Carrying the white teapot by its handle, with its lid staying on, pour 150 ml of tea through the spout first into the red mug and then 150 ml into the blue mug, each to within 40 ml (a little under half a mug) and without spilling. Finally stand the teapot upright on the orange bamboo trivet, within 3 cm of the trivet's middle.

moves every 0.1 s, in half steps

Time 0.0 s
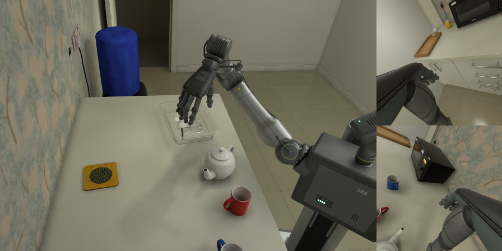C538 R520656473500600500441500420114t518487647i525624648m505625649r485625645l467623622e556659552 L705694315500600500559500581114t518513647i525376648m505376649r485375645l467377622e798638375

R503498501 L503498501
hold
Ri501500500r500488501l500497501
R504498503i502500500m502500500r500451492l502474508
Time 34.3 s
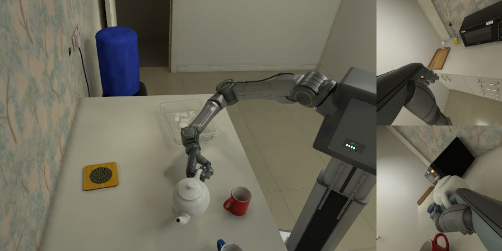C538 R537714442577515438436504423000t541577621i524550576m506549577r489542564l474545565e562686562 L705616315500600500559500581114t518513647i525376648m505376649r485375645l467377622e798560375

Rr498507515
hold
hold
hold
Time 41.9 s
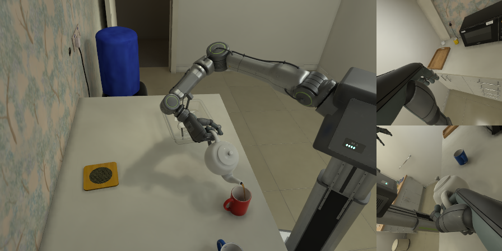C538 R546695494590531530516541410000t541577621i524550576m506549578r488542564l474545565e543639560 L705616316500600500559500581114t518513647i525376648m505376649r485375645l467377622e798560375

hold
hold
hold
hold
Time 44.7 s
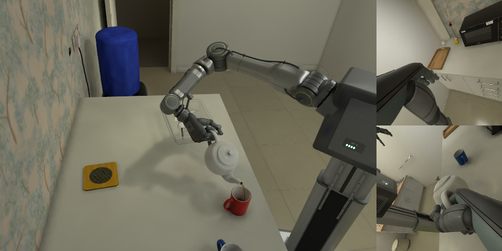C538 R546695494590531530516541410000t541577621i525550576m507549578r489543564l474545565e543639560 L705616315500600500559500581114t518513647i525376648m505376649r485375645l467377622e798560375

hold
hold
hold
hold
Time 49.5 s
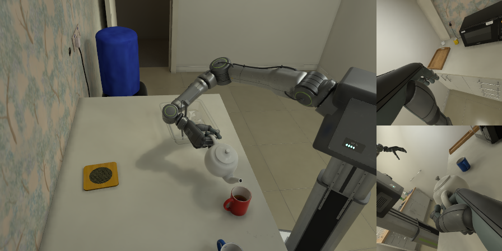C538 R548708499596524516513516402000t541577621i524550576m506549578r489543564l474545565e550659564 L704616316500600500559500581114t518513647i525376648m505376649r485375645l467377622e798560375

R528554515454512481500
R526542507461510484500i500499498
R514516497469508491500
R503488483478506496500
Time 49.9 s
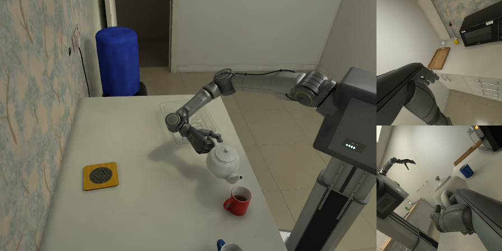C538 R551714500598518507507500400000t541577621i525550576m506549578r489543564l474545565e557673565 L705616315500600500559500581114t518513647i525376648m505376649r485375645l467377622e798560375

R488458459483506497500i499500498
R483440435486508498500
R481434411487512500500
R487440395487514500500
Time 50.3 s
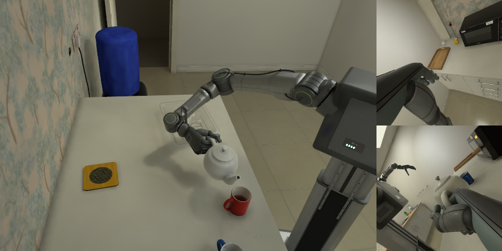C538 R548707489599517502503496400000t541577621i524550576m506549578r489543564l474545565e554672563 L705616315500600500559500581114t518513647i525376648m505376649r485375645l467377622e798560375

R494454382488516499500
R502468376488518499500i500499498
R507478373491520500500m504494486
R513486372492520502500
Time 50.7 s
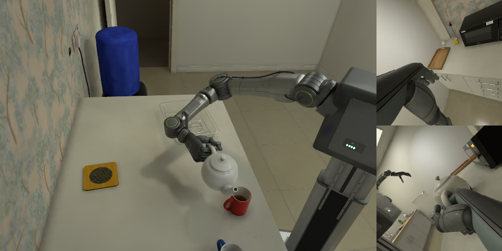C538 R548703470599516494495495400000t541577621i525550576m506549578r489543564l474545565e552676558 L705616315500600500559500581114t518513647i525376648m505376649r485375645l467377622e798560375

R518496372492522502500
R526506375492522502500r497508514
R534522382493524504500
R544536392493526504500
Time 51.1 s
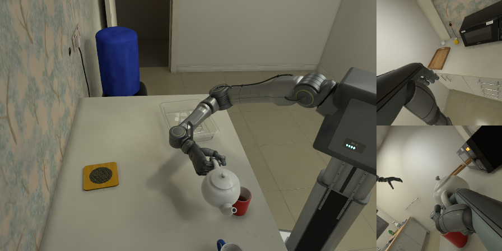C538 R551705451597516484485496401000t541577621i525550575m506549578r488543564l474545565e552686552 L705616315500600500559500581114t518513647i525376648m505376649r485375645l467377622e798560375

R550548414496526505500i499498498r498507515
R551552436496524505500
R544546458496518505500m504495486
R534534474494514505500
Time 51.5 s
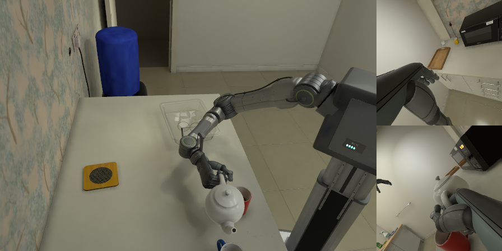C538 R558713440595516474474498403000t541577621i524550576m506549578r488542564l474545565e559698549 L705616315500600500559500581114t518513647i525376648m505376649r485375645l467377622e798560375

R522520486
hold
Ri500499498
hold
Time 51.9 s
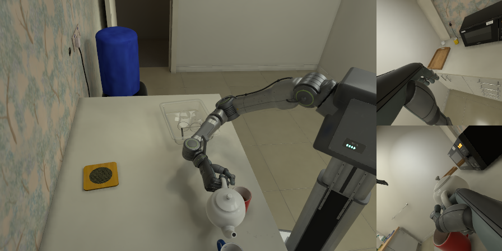C538 R559715439594517472471498404000t541577621i524550576m506549578r488542564l474545565e562701549 L705616315500600500559500581114t518513647i525376648m505376649r485375645l467377622e798560375

Rr499508515
hold
R504492500494500505500
R505482502500500504500
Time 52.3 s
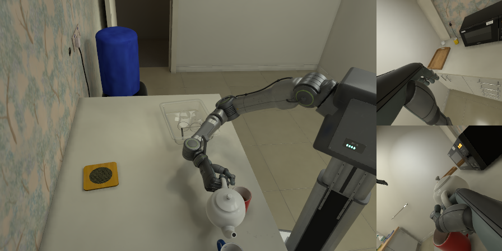C538 R559715439594517471471498404000t541577621i525550576m506549578r489543564l474545565e562701549 L705616315500600500559500581114t518513647i525376648m505376649r485375645l467377622e798560375

R505468502510500506500
R504454500519500506500
R505446497526500507500i499500497
R505442493530500507500
